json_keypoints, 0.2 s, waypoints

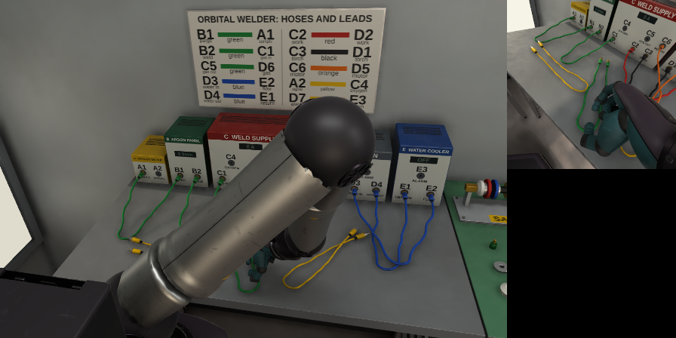R 386 -71 67, -15 38 -91, 93 38 0, 11, tips 17 28 107, 17 66 108, 6 43 74, -10 40 66, -22 39 60. Base. Camera -269 -260 761, 83 21 -53, 21 -98 -5
{"arm": {"points": [405.0, -116.6, 176.9, 371.9, -77.1, 67.4, 401.0, -65.2, 67.4], "thumb": [17.1, 28.0, 107.0], "index": [17.3, 66.1, 107.7], "middle": [6.0, 42.9, 74.3], "ring": [-9.6, 40.0, 65.9], "little": [-21.5, 39.2, 59.8]}, "base": [0.0, 0.0, 0.000]}

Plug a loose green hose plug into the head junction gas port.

{"arm": {"points": [405.1, -116.9, 178.3, 371.7, -77.3, 68.9, 401.1, -65.2, 68.9], "thumb": [17.6, 29.0, 107.1], "index": [16.9, 66.0, 107.8], "middle": [6.0, 43.3, 74.7], "ring": [-9.7, 40.5, 65.4], "little": [-21.3, 39.2, 59.9]}, "base": [0.1, -0.1, 0.000]}
